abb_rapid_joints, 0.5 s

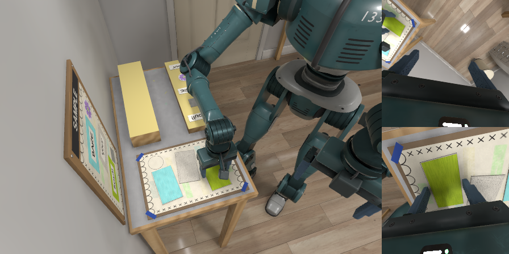R joints 44 22 -61 93 -132 98 -6, 440 -85 19, 0 1 -100, 88 -47 0, 72. L joints 104 45 -94 106 -79 92 -119, 440 180 267, 0 0 -100, 0 100 0, 110. Torso joints 428. Base. Camera 752 110 728, -44 -42 -80, -67 74 -2
T_ROB_R: MoveAbsJ [44.1,21.8,-60.6,92.6,-131.8,97.5,-5.7], vmax, fine, tool0;
T_ROB_R: g_MoveTo 71.8;
T_ROB_L: MoveAbsJ [104.0,44.6,-94.5,105.8,-79.0,92.5,-118.8], vmax, fine, tool0;
T_ROB_L: g_MoveTo 110.0;
Set_torso [428.4];
Set_base [0.0,0.0,0.0];

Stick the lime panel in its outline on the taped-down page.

T_ROB_R: MoveAbsJ [43.8,21.6,-59.6,93.1,-132.1,98.5,-5.8], vmax, fine, tool0;
T_ROB_R: g_MoveTo 43.7;
T_ROB_L: MoveAbsJ [104.0,44.6,-94.5,105.8,-78.9,92.5,-118.9], vmax, fine, tool0;
Set_base [-0.2,0.0,0.0];
